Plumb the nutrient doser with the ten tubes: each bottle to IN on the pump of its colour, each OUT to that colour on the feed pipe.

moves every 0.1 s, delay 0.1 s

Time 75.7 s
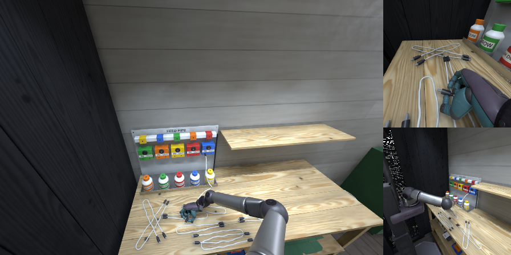C528 R490731360477586455411499545009t517531606i518566606m506544575r491540566l479539559e586643325

Rt500499499i500499500m500500499
Rt501506497i501492498m500500497r499501498l500500498
Rt502514493i503485494r500500497l501500497
Rt503519490i504480490m500500497r500500497
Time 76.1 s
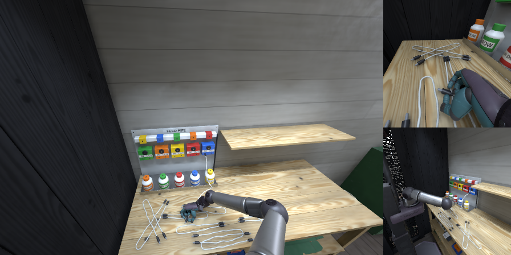C528 R490731360477586455411499545005t517534605i518564606m506544573r490540565l478539558e586643325

Rt502516491i503483491m500500497r500500497l501501497
R500500499i503484492m500500497r500500497
Rt502516491i503484492m500500497r500500497l500501498
R500499500t502517491i503483491m500500497r500500497l500500498
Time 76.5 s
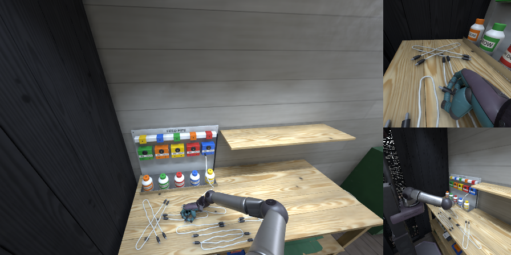C528 R490731359477586455411500545000t518538604i518560606m506544569r490540561l479540555e586643325

R501497501t502517490i504482490m500500497l500500498
R503493504t502518489m500500497r500501497l500501498
R504487507
R505475509i504481489m500500497l500501498
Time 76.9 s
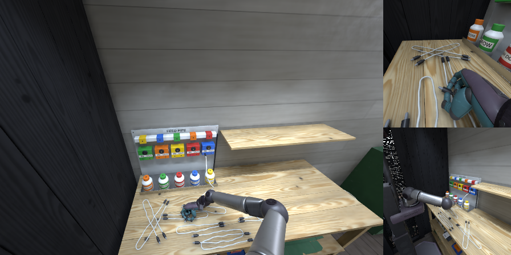C528 R490730360477586455411500545000t518538605i518560607m506544566r490541558l479540553e586642325

R505466509m500501498r499501498e506480500
R503471506e505483500
Re502493500
Rm500500499r500502499l500501500
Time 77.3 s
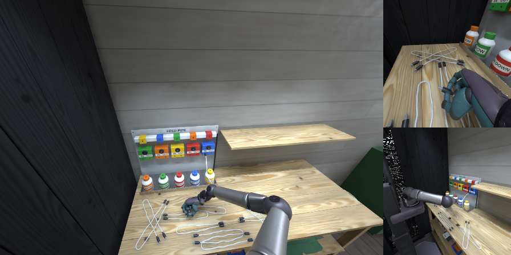C528 R492721363477586455411500545000t518538605i518560607m506545563r490542556l478541551e588637325

hold
R501499499
hold
hold
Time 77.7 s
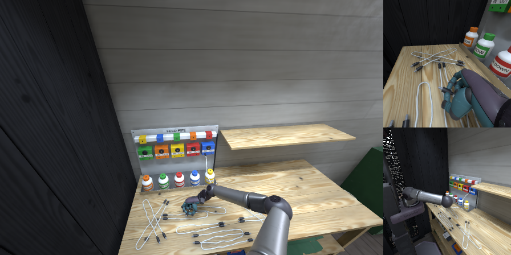C528 R492720363477586454411500545000t518538605i518560607m506545562r490543556l478542551e588636325

hold
hold
hold
hold
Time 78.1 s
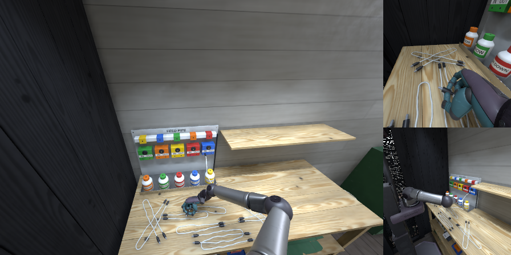C528 R492720363477586454411500545000t518538605i518560607m506545562r490543556l478542551e588636325

hold
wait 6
R501487501504500503500
R502475502508499506500
R503470503513497509500
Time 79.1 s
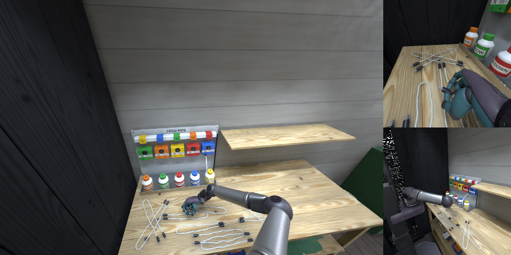C528 R492719363476586455411499545000t518538605i518560607m506545562r490543556l478542551e589636324

R504473504516496511500
R504477506518495512500
R504478508519494511500
R504477510520493510500
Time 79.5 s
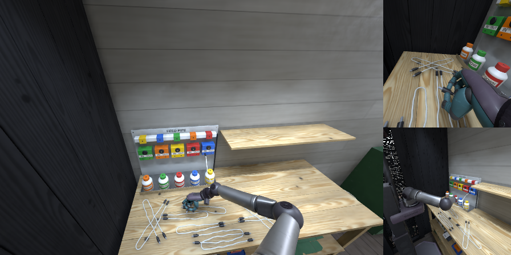C528 R493710366468589469410481539000t518538605i518560607m506545562r490543556l478542551e595638318

R504477511520492509500
R505477513520492508500
R505477515520491507500e503521488
R505477518521491506500e500518492
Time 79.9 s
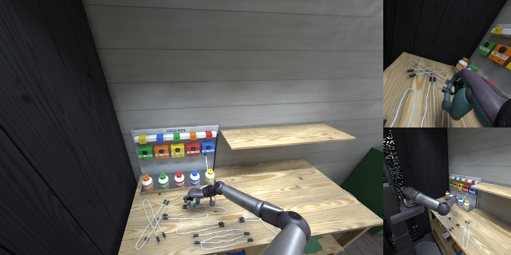C528 R494703370460591487410464525000t518538605i518560607m506545562r490543556l478542551e598644312

R505476519521491505500e498514496
R505476521521491503500e497507500
R506476523521491501500e496502504
R506476525522492498500e496497507
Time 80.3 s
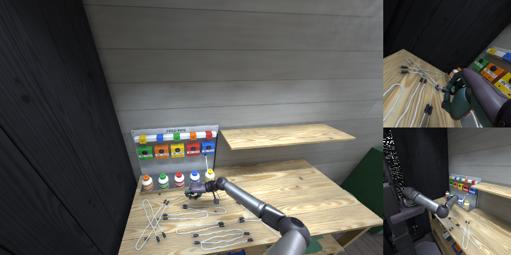C528 R495695378455589504411455506000t518538605i518560607m506545562r490543556l478542551e598648310

R505476527522493497500
R505476528522495495500
R505477529522496493500
R506477530522498492500
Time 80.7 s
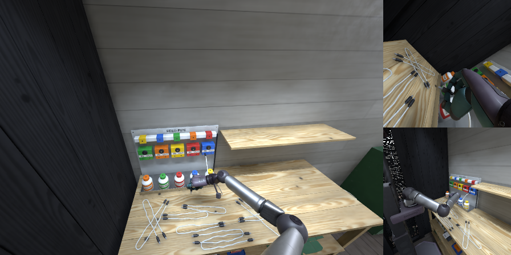C528 R497687387456587523410458487000t518538605i518560607m506545562r490543556l478542551e597647312

R505479531522500491500
R506480532522502491500
R505483532522503491500
R505485532522505491500e498487506
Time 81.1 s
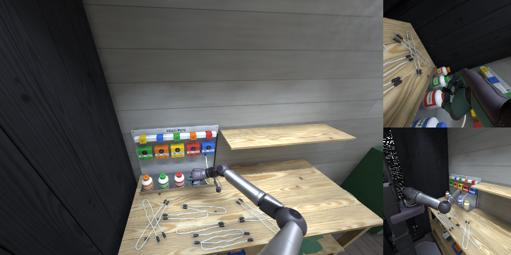C528 R500680399464583544407472477000t518538605i518560607m506545562r490543556l478542551e596640316

R505487532521506491500e497489506
R505490532521507492500e497489506
R505493533521508493500e496489507
R505498534521509493500e495493507
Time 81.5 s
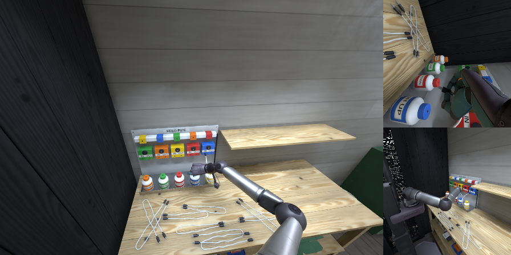C528 R502675411476572565403487478000t518538605i518560607m506545562r490543556l478542551e596636318

R504504534521508494500e493500507
R503519533516506496500
R503530531511504498500
R502528522
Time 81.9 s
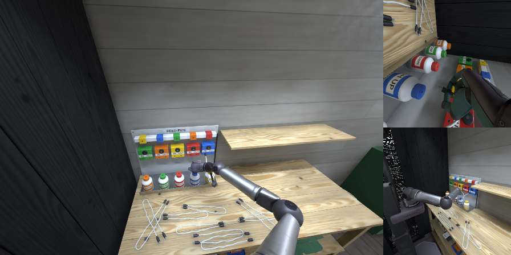C528 R504676424487557581401499485000t518538605i518560607m506545562r490543556l478542551e593636320

R501516511
hold
hold
R500500499
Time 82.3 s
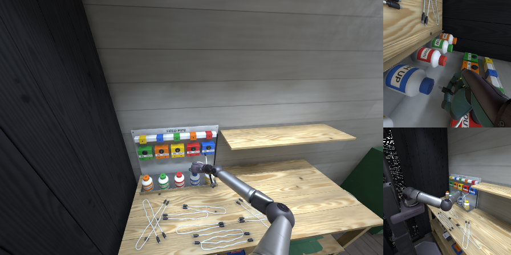C528 R504683429489553584401500487000t518538605i518560607m506545562r490543556l478542551e590643321

hold
hold
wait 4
Re500494502
Re500481506
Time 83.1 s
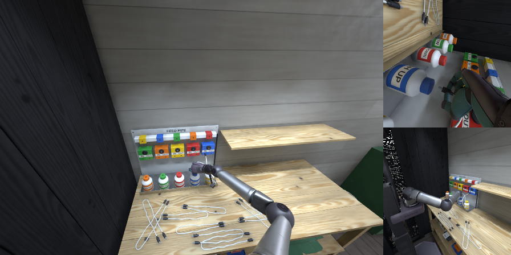C528 R504683430489553584401500487000t518538605i518560607m506545562r490543556l478542551e590643321

Re501473506
Re499469508
Re498472507
Re498475505
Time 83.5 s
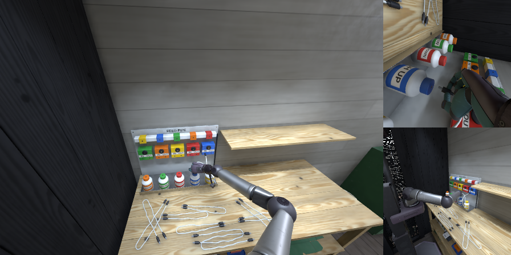C528 R504683429489553584401500487000t518538605i518560607m506545562r490543556l478542551e590635323

Re496478506
Re496479505
R500501499503500500500
R500504500508500499500
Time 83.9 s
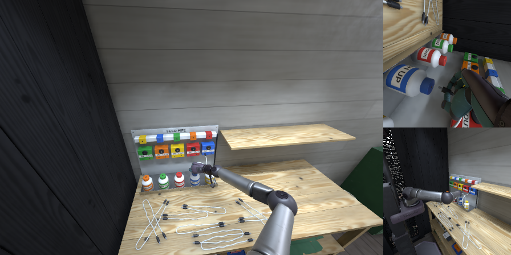C528 R504683430489553584401500487000t518538605i518560607m506545562r490543556l478542551e589628325

R500509500513500499500
R500511500516500498500
R500511500515500498500
R500508500
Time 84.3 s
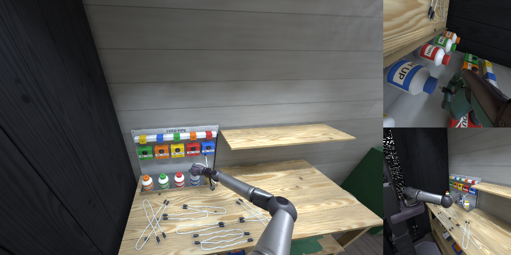C528 R504686430489541591401503487000t518538605i518560607m506545562r490543556l478542551e590635323

R500506499
R500505499502500500500
R500504498501500501500
R500504498500500503500
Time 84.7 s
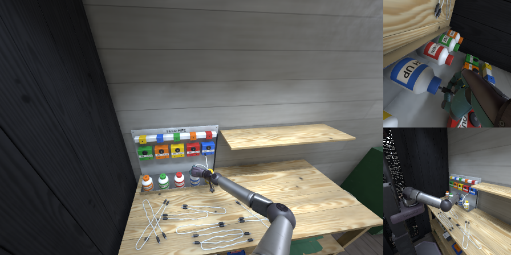C528 R504688430490535593401505487000t518538605i518560607m506545562r490543556l478542551e591643321

R501504498499500504500
R502505498499500506500
R502505499499500505500
R501505499499500504500
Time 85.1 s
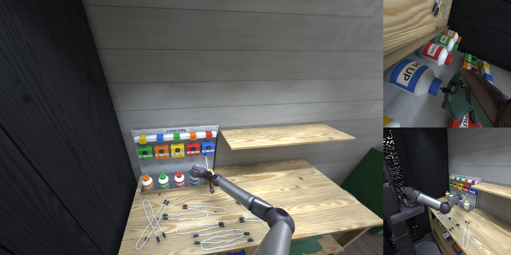C528 R504689430488535593401499487000t517538605i518560607m506545562r490543556l478542551e590649319

R501504499500500502500
hold
hold
hold
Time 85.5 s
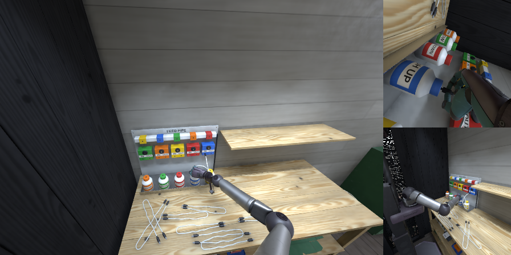C528 R505690431487535593401497487000t517538605i518560607m506545562r490543556l478542551e590653318

R500504499
Rt505523483i506476482
R500505499500500499500t505524482i506475481
R500506499t505525481i506474480
hold
R500505498500500498500
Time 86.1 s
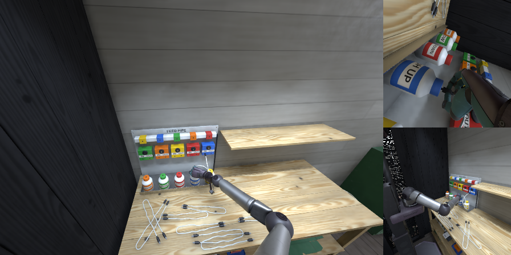C528 R505690431487534593401497488000t516538605i518560607m506545562r490543556l478542551e590653318

R498501498500500493500
R497499498501500488500t505520487i505479486
R498498498501500489500t502507496i502492496
Rt500499500i500501500
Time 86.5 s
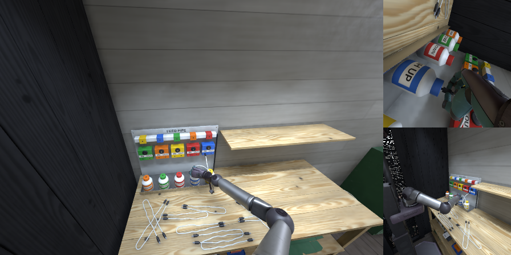C528 R504690431490535593401503488000t516538605i518560607m506545562r490543556l478542551e590647320

Rt499497500i500503500
hold
hold
R500498499
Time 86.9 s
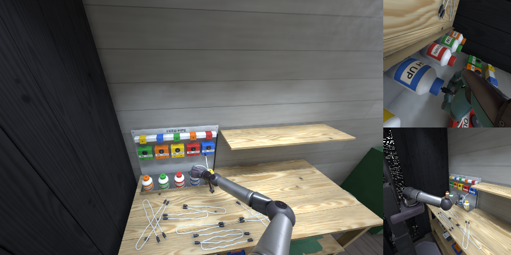C528 R504690430492535593401509488003t516536605i518563608m506545562r490543556l478542551e590641322

R499495499496500502500
R499491500492500504500
R499489500489501505500i500499500
R500488500489501506500
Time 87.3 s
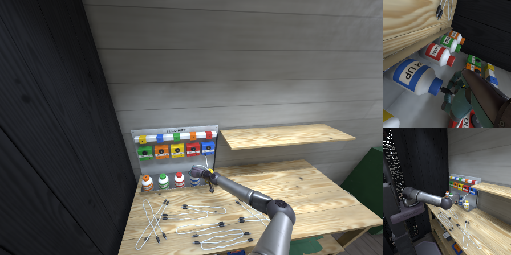C528 R504689430491538592401506488004t516535605i518563608m506545562r490543556l478542551e590638323

R500491500492501504500t500499500m500500501r500499501l500500501
Rt501498500m500499506r500498504l501498503
Rt501498501m500500507r500499503l501497504
Rt501498501m500501507r500498506l500499503
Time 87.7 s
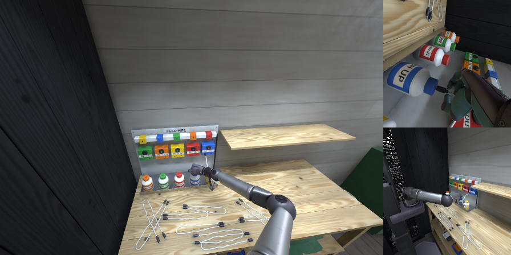C528 R504686430490547588401500488004t516534605i518562608m506544564r490542557l478542552e590633324

Rm500500506r500499504l500499502
Rt500504500i500495500m500499505r500499506l500499505
Rl501499505
Rt500504500r500500503
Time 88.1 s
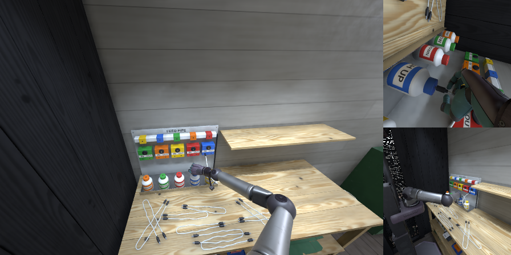C528 R504686430490547588401500488004t517533606i518562608m506544572r490540563l478539556e589633324

Ri501495500
Ri501495500
Rt500497500i500499500
Rt502509494i502489493m500500499r500500499l500500499
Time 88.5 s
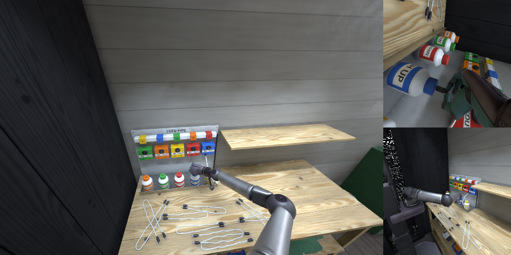C528 R504686430490547588401500488000t517537606i519556608m506543574r490540566l479539560e589633324

Rt503521486i504480485m500500497r500500497l500500497
Rt504528480i506475479l501500497
Rt504523485i505479484m500500497r500500497
Rt503519488i504481487m500500497r500500497l501501497
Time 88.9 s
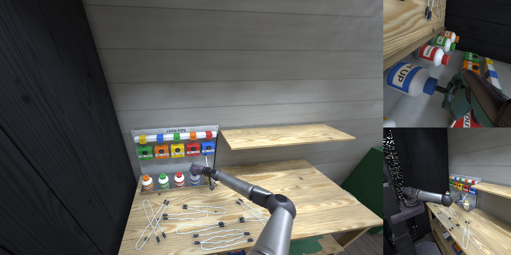C528 R504686430490547588401500488000t517539605i519554607m506543571r490540564l479539557e589633324

Rt503517489i504482488m500500497
Rt504520487i505480486m500500497r500500497
Rt504523484i505477483m500500497r500500497l500500498
Rt505525481i506476480m500500497l500500498
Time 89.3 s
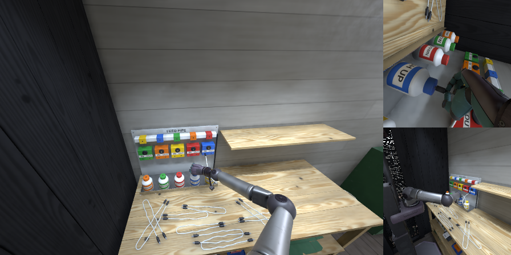C528 R504686430490547588401500488000t517539605i519554607m506543568r490540561l479540555e590633324

Rt505526480i506474479m500500497r500501497l500500498
Ri506474478l500501498
Rm500501498
hold
Rt504519486i505481485m500500502r500500501l500500501
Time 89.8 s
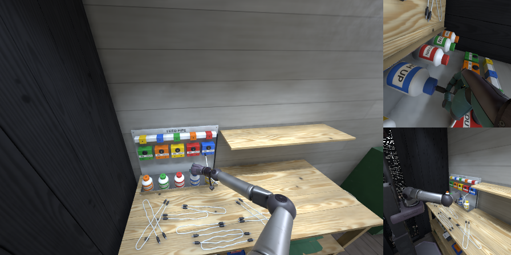C528 R504686430490547588401500488000t517539605i519555608m506544563r490541557l479541551e590633324

Rt502505496i501495495m500500506r500500504l500499503
Rt501494501i499506500m500501508r500499508l501498507
Rt501492501i499508500m500500508l500499506
Rt501492502i499508501
Rt500495501m500499503r500500502l500500502
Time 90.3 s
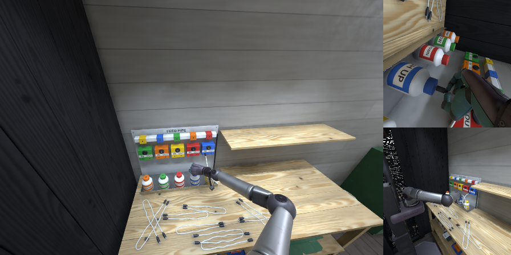C528 R504686430490547588401500488001t518535606i518559607m507544571r491540564l479539557e589633324

Rt500499500i500501500
Ri500499500
R499499501
R499499503
hold
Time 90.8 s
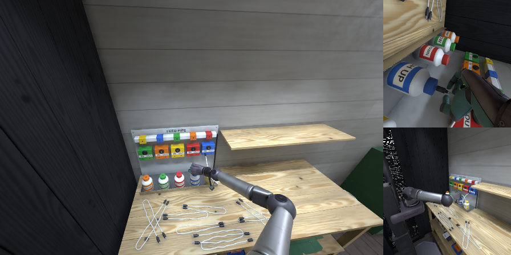C528 R504686430490547588401500488007t518531606i518563608m507543574r491540566l479539559e589633324

hold
hold
Rt500505500i501495500
hold
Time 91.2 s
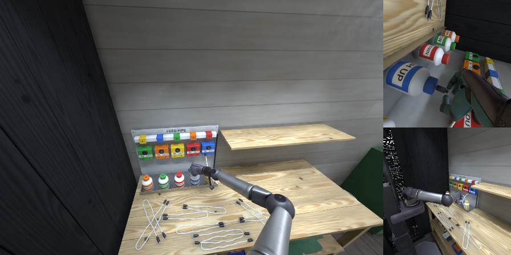C528 R504686431490547588401500488007t518531606i518562608m507543574r491540566l479539559e589633325

Ri501495500
Ri500495500
Ri500495500
Rt499501500i500495500
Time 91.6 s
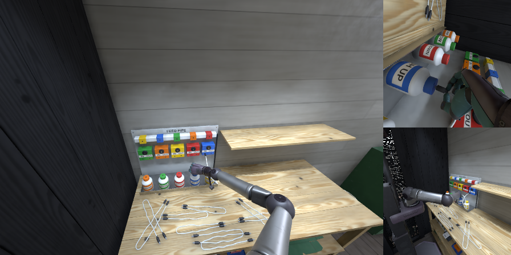C528 R504686431490547588401500488000t518536606i519557608m507543574r491540566l479539559e589633325

Rt500503498i501495497
Rt501514492i503486490m500500498r499500498l500501498
Rt503523484i505478482m500500497r500500497l501500497
Rt504525482i506476480m500500497
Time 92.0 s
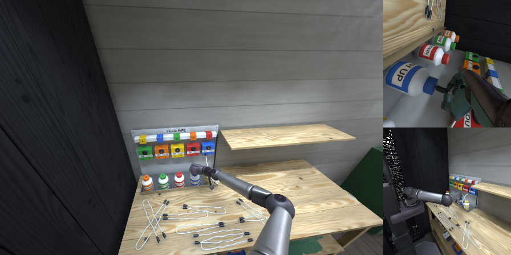C528 R504686431490547588401500488000t518537606i519554608m507543574r490540565l479539559e589633325

Rm500500497r500500497l501500498
Rt504525482i506476479m500500497r500500497l500500498
Rt503522485i505478483m500500497l500500498
Rt502518489i504481487m500500497r500500497l500500498
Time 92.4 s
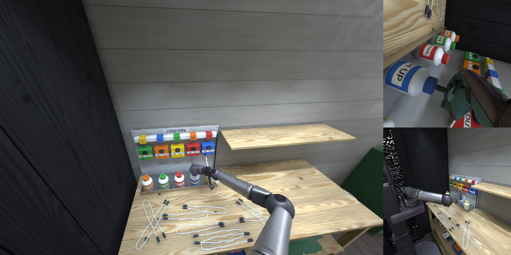C528 R504686431490547588401500488000t519539604i519553607m507544570r490540561l479539556e589633325

R500500499t501514492i503484490m500500497l500501498
Rt501511494i503487492m500500497r500501497l500501498
Rt501515492i503484490m500500497l500501498
Rt502519489i504481487m500500497l500501498
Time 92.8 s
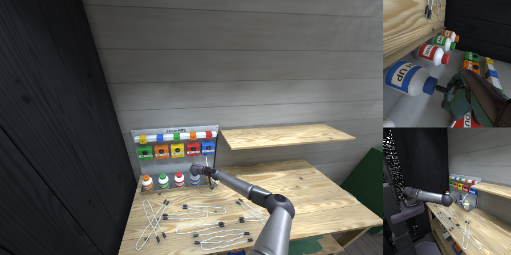C528 R504686431490547588401500488000t518538605i519553607m507544567r490540559l479540553e589633325

R501501499t503521486i505479484m500500497r499501498
R501503499t503524484i506477481l500501499
R501505499t503526482i506475479m500501498r499501499
R502508499r500502499
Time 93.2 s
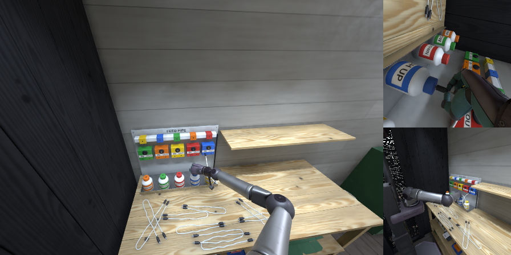C528 R504686432490547588401500488000t518539604i519553607m507544564r490541556l478541551e589633325

R502510499t504525482
R501512499
R501514499
R501516498
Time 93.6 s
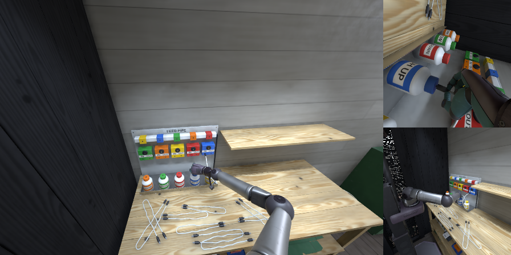C528 R504687432490547588401500489000t518540604i519554607m507545562r490543555l478542551e589635325

R502515498
R502516497
R502517497
hold
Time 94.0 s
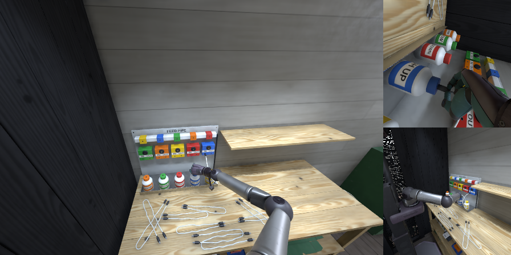C528 R504688433490547588401499489000t518540603i519554606m507545562r490543555l478542551e588637325

hold
R500506499
R499497501t503521485i506475482
R499495501t502514491i504482489m500499503r500499502l500499501
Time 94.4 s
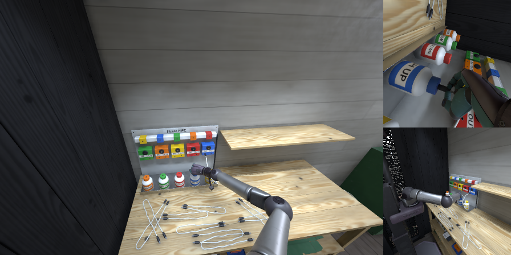C528 R504688433490547588401499489000t518541603i519555606m507545562r490543555l478542551e588636326

Rt500500499i501498498m500499506r500498506l501499503
R500496500t499488503i499511501m500498509r500497507l501498507
Rt499487504i498513501r500498508l500499505
Rt499486504i498514501m499500508l500499503
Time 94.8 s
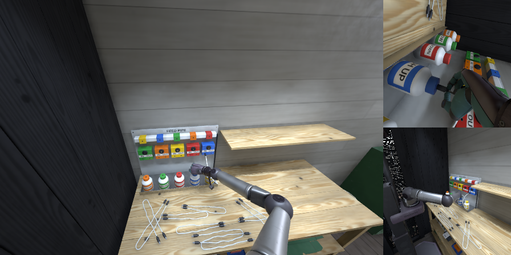C528 R504687433490548587401500488000t518538604i519556606m507544567r490541560l479540554e588634325

Rt500494501i499506501m499501508r500500502l500500502
Rt500499499i500501500r500500502
R499499498t499495499i499505500m500501505r500500501
R500498493l500500501
